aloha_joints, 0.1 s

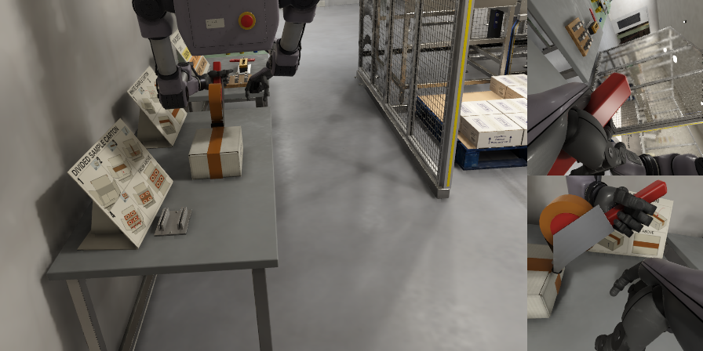R joints 33 -9 64 33 -93 -48, 531 -64 176, -35 14 -93, 44 90 -3, 38, tips 15 10 124, 24 82 125, 5 44 74, -11 40 66, -27 37 60. L joints 14 0 81 84 -55 31, 577 38 291, 2 -98 21, -94 5 33, 0, tips 14 -32 121, 20 -31 78, 5 -33 76, -10 -27 72, -25 -28 68. Torso joints 618. Base. Camera -1444 -57 814, 89 0 -46, -4 -100 -7
[0.247, 0.002, 1.420, 1.466, -0.955, 0.539, 0.00, 0.014, -0.032, 0.121, 0.020, -0.031, 0.078, 0.005, -0.033, 0.076, -0.010, -0.027, 0.072, -0.025, -0.028, 0.068, 0.569, -0.156, 1.108, 0.578, -1.624, -0.843, 0.40, 0.015, 0.010, 0.124, 0.024, 0.082, 0.125, 0.005, 0.044, 0.074, -0.011, 0.040, 0.066, -0.027, 0.037, 0.060, 0.618, 0.000, 0.000, 0.000]

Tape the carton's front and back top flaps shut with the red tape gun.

[0.263, -0.003, 1.400, 1.420, -0.961, 0.590, 0.00, 0.014, -0.034, 0.121, 0.020, -0.033, 0.075, 0.005, -0.033, 0.068, -0.010, -0.027, 0.068, -0.025, -0.028, 0.063, 0.571, -0.156, 1.105, 0.579, -1.622, -0.844, 0.40, 0.015, 0.010, 0.124, 0.023, 0.082, 0.125, 0.005, 0.044, 0.074, -0.011, 0.040, 0.065, -0.027, 0.037, 0.060, 0.618, 0.000, 0.000, 0.000]
